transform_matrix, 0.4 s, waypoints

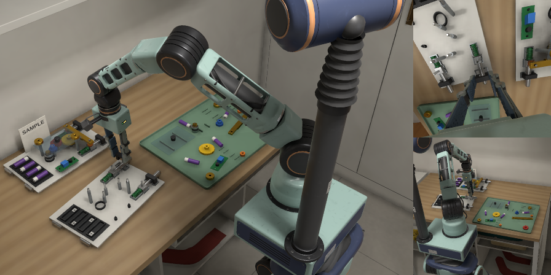R 579 128 70, 2 -7 -100, 99 12 1, 35. Base. Camera -357 794 1068, 50 -58 -64, -75 -66 0
matrix: -0.115 0.993 0.015 0.579 0.991 0.116 -0.069 0.128 -0.071 0.007 -0.997 0.070; gripper: 0.035
base: 0.000 0.000 0.000

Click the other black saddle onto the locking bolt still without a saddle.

matrix: -0.110 0.994 0.015 0.579 0.991 0.111 -0.070 0.130 -0.071 0.007 -0.997 0.063; gripper: 0.026
